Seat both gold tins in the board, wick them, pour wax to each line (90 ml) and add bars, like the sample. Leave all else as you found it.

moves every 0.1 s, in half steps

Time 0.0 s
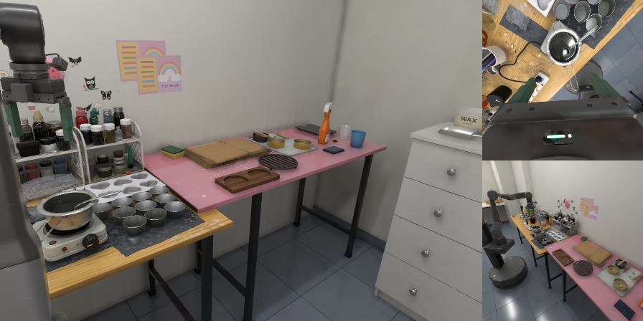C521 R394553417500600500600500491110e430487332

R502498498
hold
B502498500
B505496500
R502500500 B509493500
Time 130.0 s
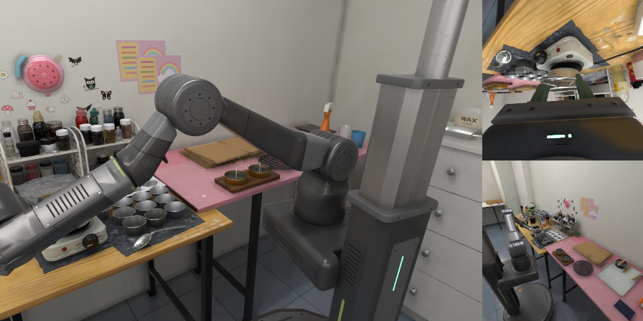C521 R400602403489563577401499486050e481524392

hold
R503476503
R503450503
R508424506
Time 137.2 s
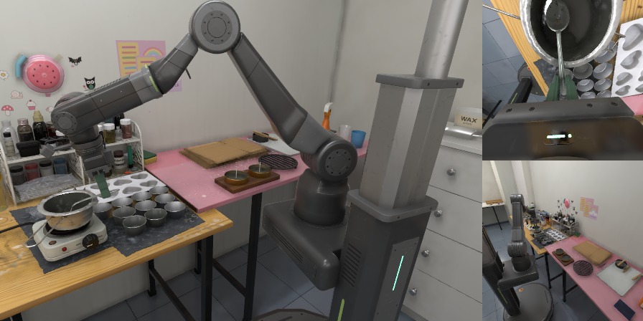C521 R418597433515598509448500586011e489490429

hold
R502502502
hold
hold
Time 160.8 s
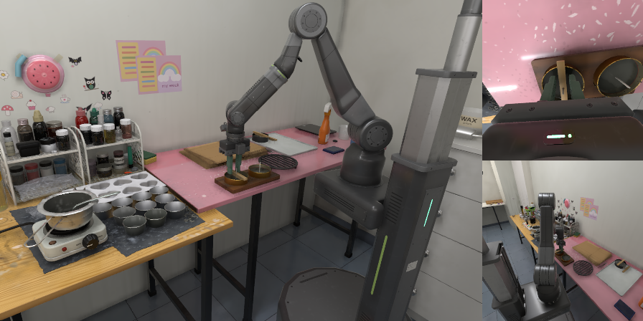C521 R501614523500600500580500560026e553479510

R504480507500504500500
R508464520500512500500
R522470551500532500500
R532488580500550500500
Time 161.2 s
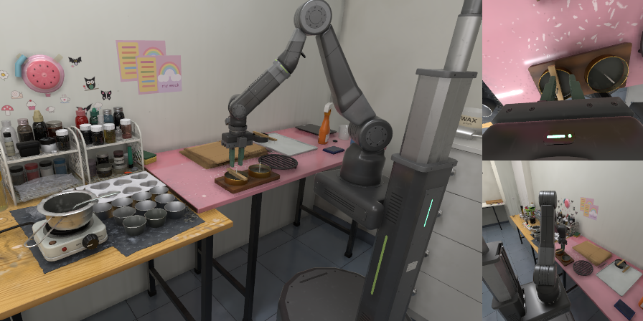C521 R504609530500600500588500547026e557476513

R536498595500560500500
R536500598501560501500
R539500598501560501500
R539498596500560500500
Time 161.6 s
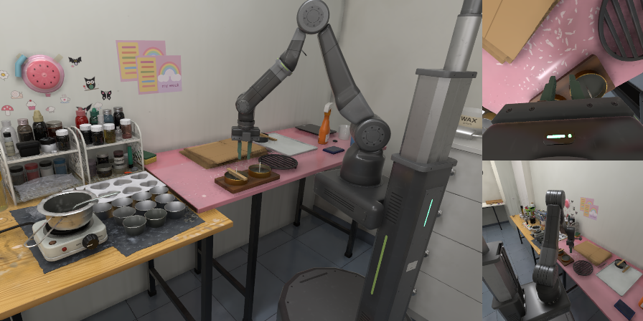C521 R512609551500600500600500503026e560475525

R538498597500562500500
R538498597501560499500
R538500597501560499500
R538500594503560500500
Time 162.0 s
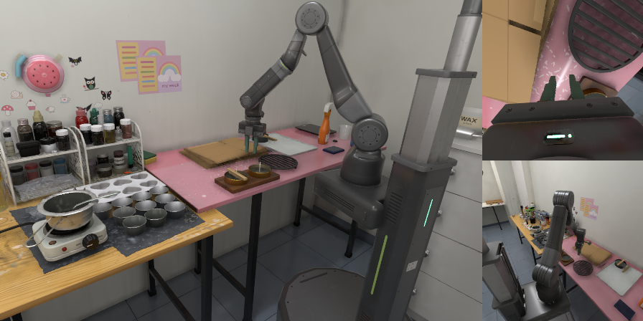C521 R520609572500600500591500459026e562475536

R539498596501560501500
R539498596500560500500
R538498597500560500500
R539500596501560499500
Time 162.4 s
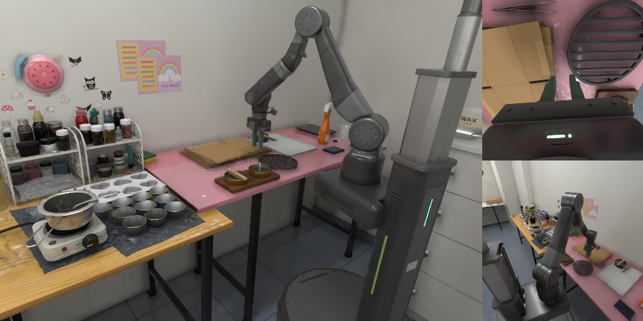C521 R528609593500600499564500423026e565477548

R539498596503560500500
R538498594503560500500
R538498594500560500500
R538498597500560500500
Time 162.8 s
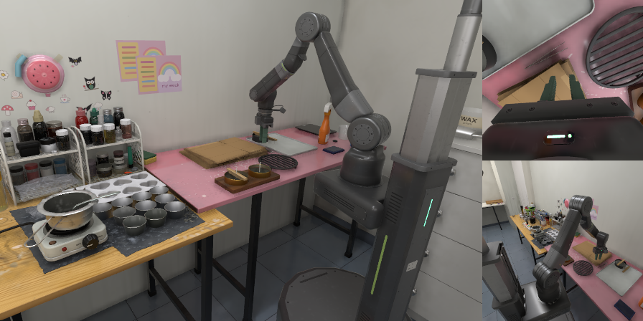C521 R535609614500600499524500403026e568481560

R539498596501560499500
R538498594503560500500
R538498594503560500500
R539498596500560500500
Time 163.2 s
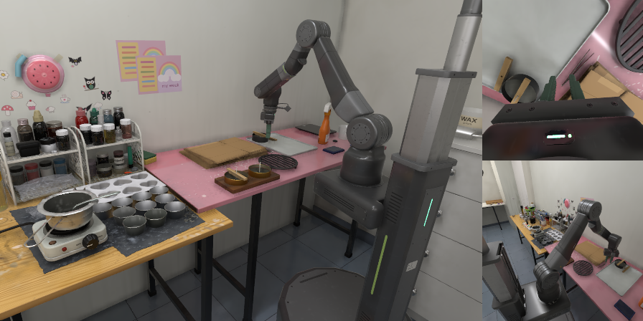C521 R542609632500600500485500401026e572486572

R539500596500562500500
R536500593501560499497
R532498585503554500500
R530498574503546500497
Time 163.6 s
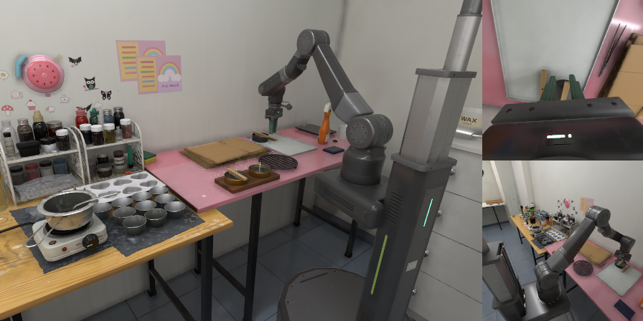C521 R551609654500600500440500420024e575493583

R526498558500538500497
R519498546500530500500
R512498533503520500500
R508498520503514500500
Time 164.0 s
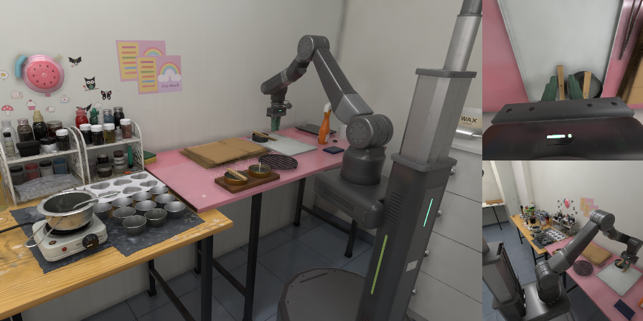C521 R554609663500600500426500433023e577498589

R505498511500508500500
R503498506500504500500
hold
hold
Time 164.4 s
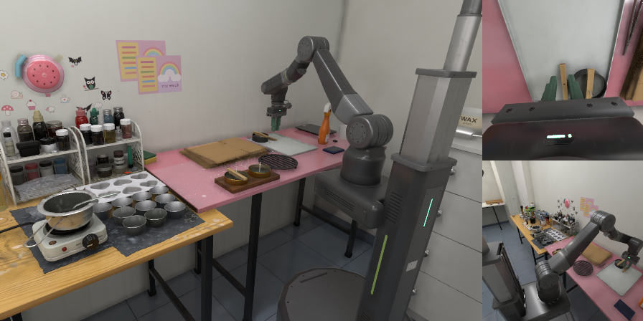C521 R555609665500600500424500435023e578499590

hold
hold
hold
R500498497
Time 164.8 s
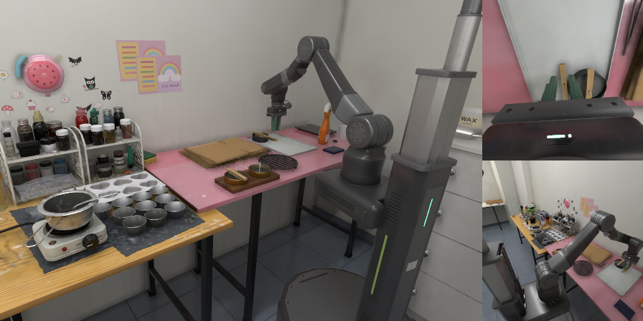C521 R555609665500600500424500435023e578499590

hold
hold
hold
R500510497500500500497
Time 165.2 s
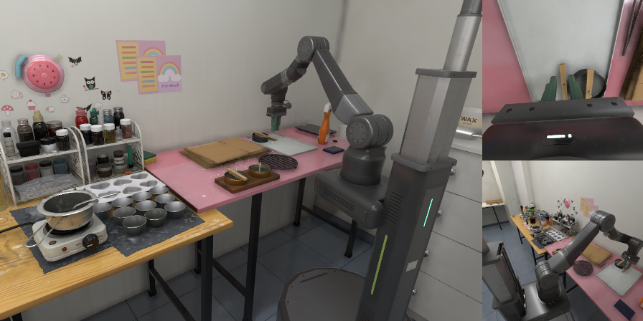C521 R555609664500600500424500435023e578499590

R500524497
R499540499
R500546500
R500542497
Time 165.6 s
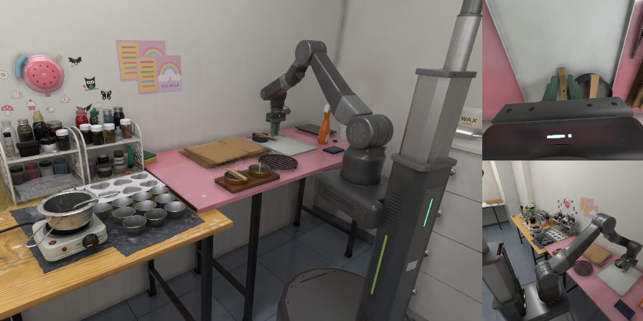C521 R554618664500600500424500435020e576503592

R500532497
R500520497
R501512499
hold
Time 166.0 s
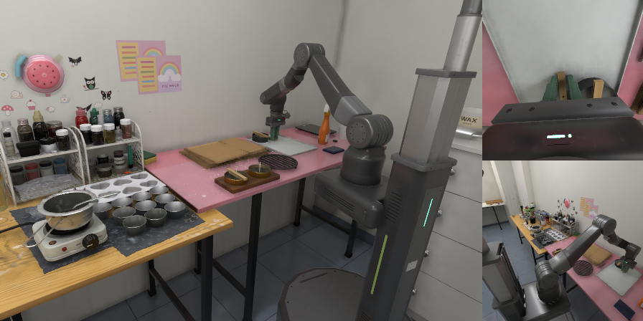C521 R554622664500600500424500435020e575506594

R501502499
R500498500500500500492
hold
R501498499
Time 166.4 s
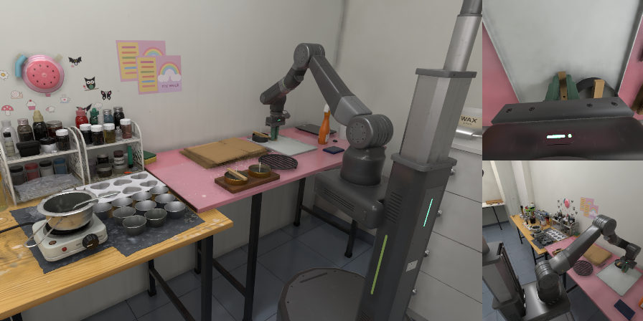C521 R554622664500600500424500435014e575506594

R501500499500500500495
hold
R501500499500500500495
hold
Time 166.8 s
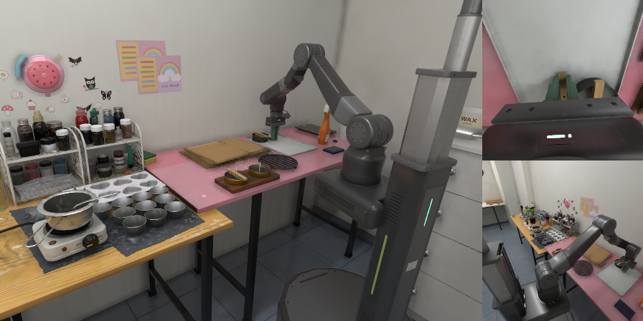C521 R554622664500600500424500435013e575506594

hold
R500474497
R501446496
R499422487501494501500
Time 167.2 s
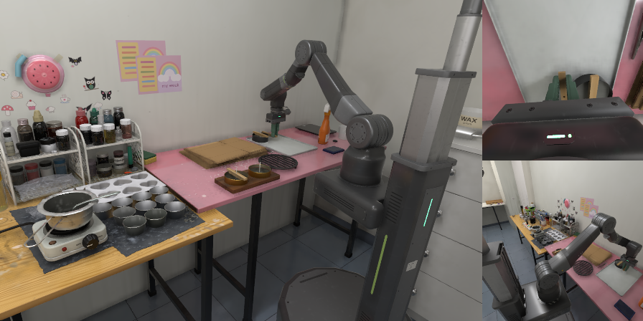C521 R555615664500600500424500435013e576503592

R495418474500486500500
R488440456500468500500
R484470437500450500500
R482490426500442500500
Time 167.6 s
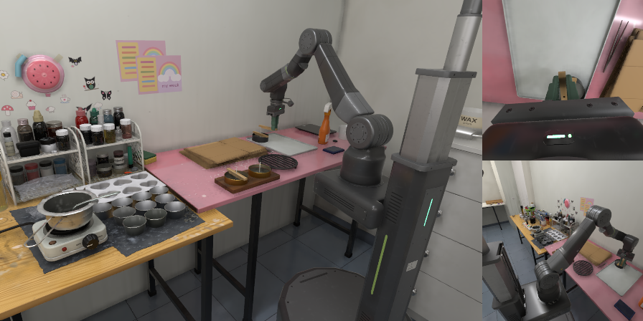C521 R552604653500600501445501417013e577493583

R480496422500440500500
R482498420499440499500
R482498420497440500500
R480498419499440501500
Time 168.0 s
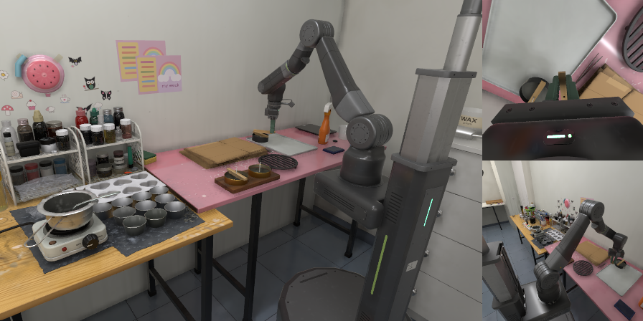C521 R547604637500600500487500401013e576485574

R482496420500440500500
R482496420500440500500
R482498420499440501500
R480498422499440501500
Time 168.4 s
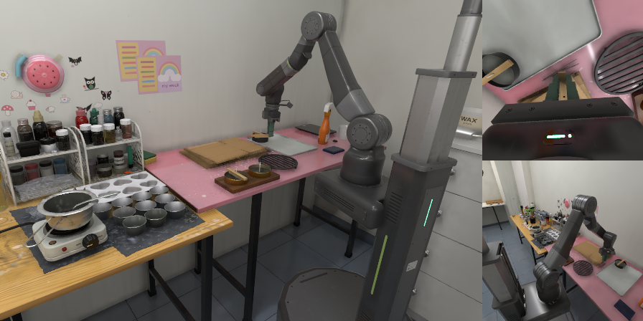C521 R543604620500600500531500405013e575479564

R480498419500440500500
R480498419500440500500
R482496420500440500500
R482498420499440499500
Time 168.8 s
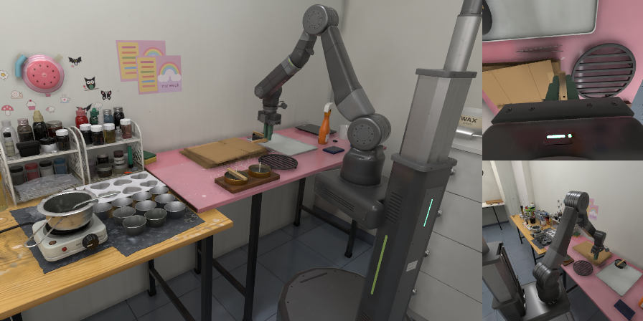C521 R539604603500600501570501428013e573475554

R482498420497440500500
R482498420499440501500
R482496420500440500500
R482498420500440500500
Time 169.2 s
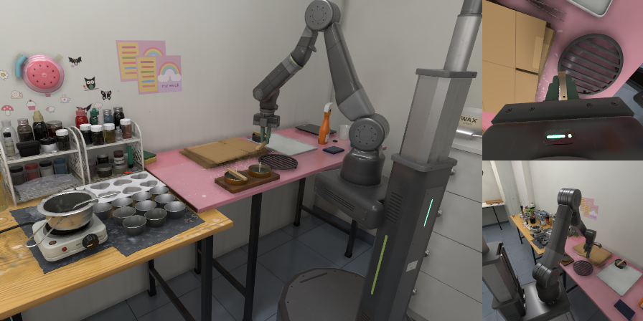C521 R534604586500600501594500466013e572472544

R482498420499440501500
R482498420499440501500
R482498420499440499500
R482498420499440499500
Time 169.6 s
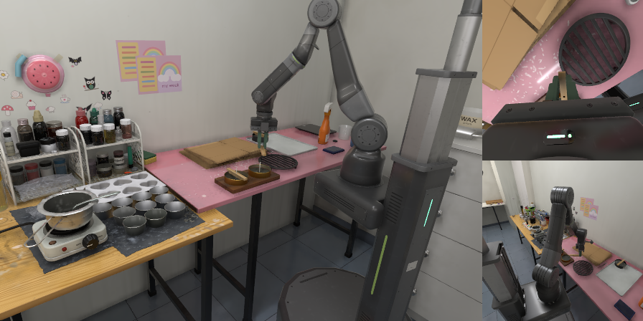C521 R530603569500600500599500511013e572470535

R482496423499440501500
R486498430499446501500
R487498440500454500500
R488498450500462500500
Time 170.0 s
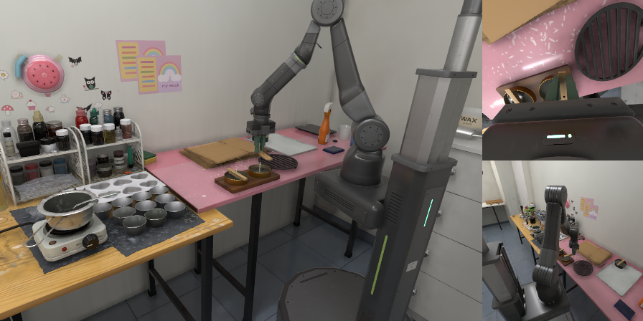C521 R526603554500600501588500547013e571469527

R492498460499470501500
R496498473499480501500
R498498483500486500500
R499498490500492500500
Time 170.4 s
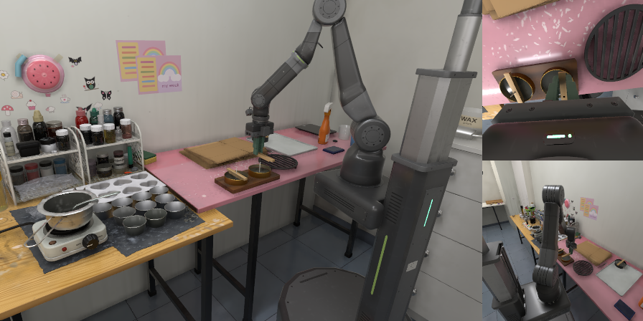C521 R525603549500600500580500559013e571468524

R500500494499496499500
hold
R501498499500500500500
hold
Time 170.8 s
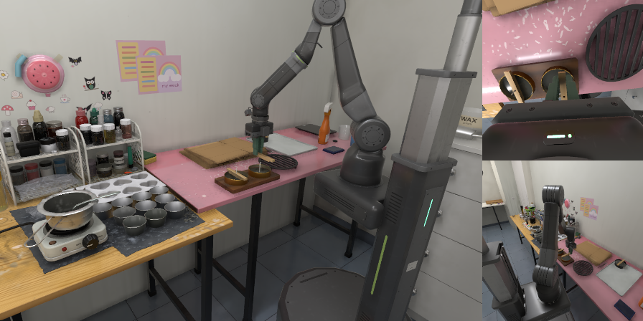C521 R525603548500600500580500560013e571468523

hold
hold
hold
hold
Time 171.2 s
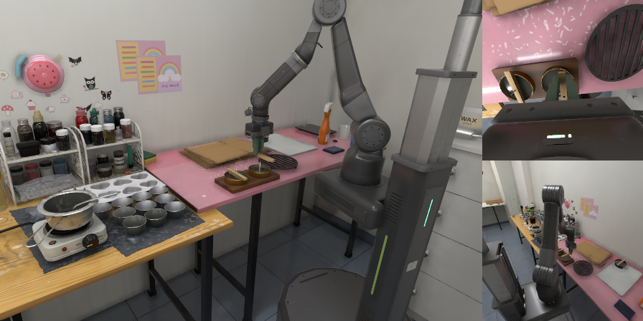C521 R525603548500600500580500560013e571468523

R503500503
hold
hold
hold
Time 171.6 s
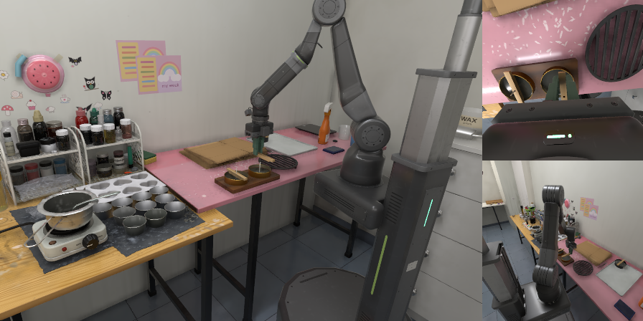C521 R525603549500600500580500560013e571468524

R497500497
R492502491
R487504490
R486506488
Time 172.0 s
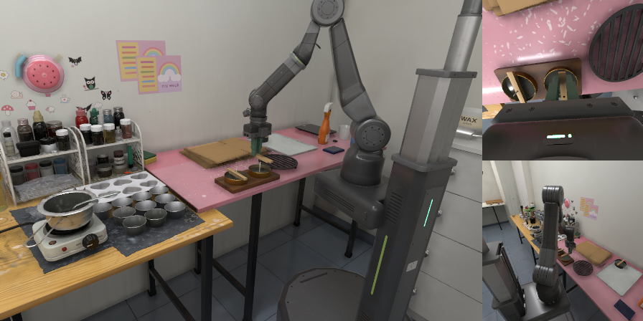C521 R523604547500600500580500560013e570469523

R490508493
R497510497
R503512500
R503514500
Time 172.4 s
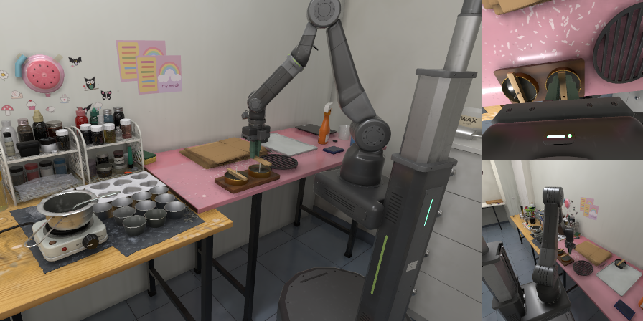C521 R522607546500600500580500560013e567470523

R500516500
R500520500
R503522500
R503522500
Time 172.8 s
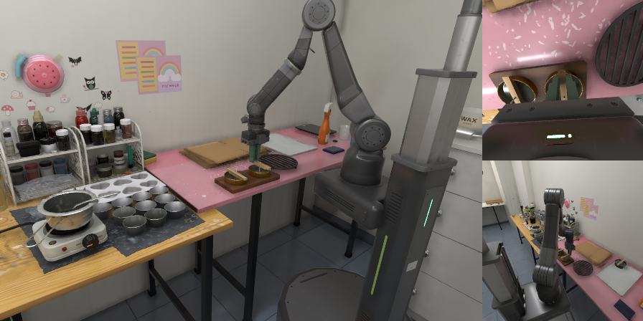C521 R522610546500600500580500560013e563472523

R503520500
R503516500
R503508500
hold
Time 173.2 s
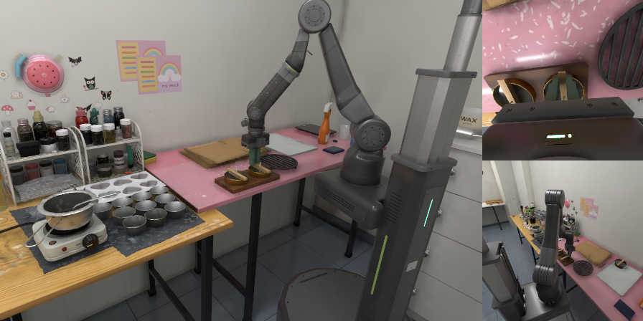C521 R522614546500600500580500560013e561474524

R501500501
hold
hold
hold
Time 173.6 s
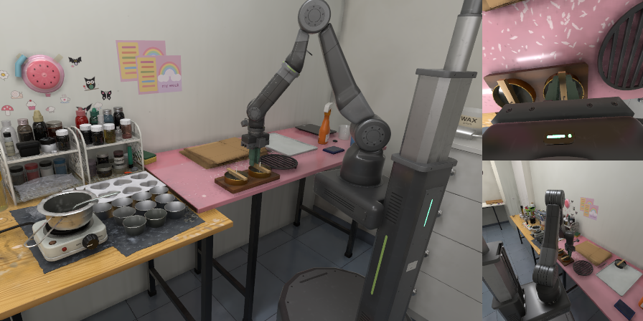C521 R522614546500600500580500560013e560474524

R501500499500500500513
hold
hold
hold
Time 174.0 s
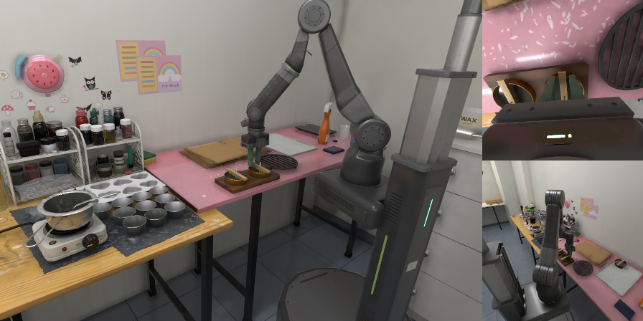C521 R522614546500600500580500560026e560475524

hold
hold
R503478500
R501454501
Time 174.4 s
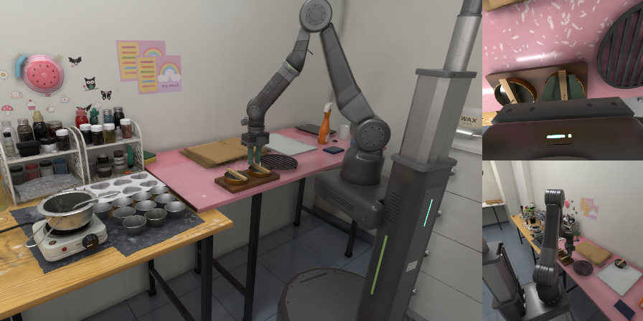C521 R522611546500600500580500560026e562474524

R500430503
R497416506500500500518
R491412514
R487416521500500500531
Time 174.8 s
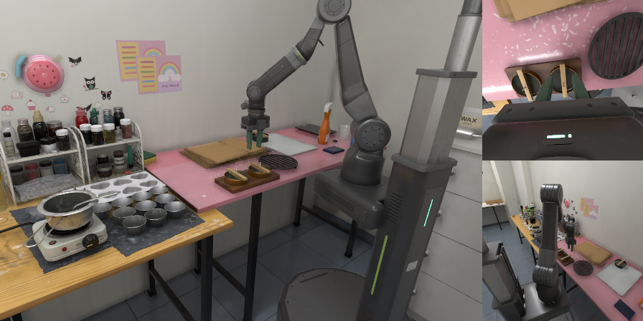C521 R520594548500600500580500560049e574467522

R485432522
R488450520
R491470514500500500503
R494484508
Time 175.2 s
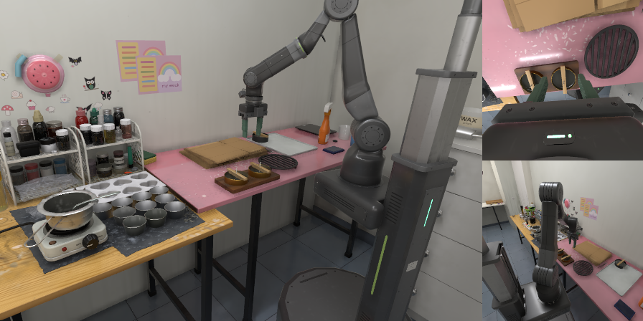C521 R517585552500600500580500560060e580464523

R499492504
hold
hold
hold
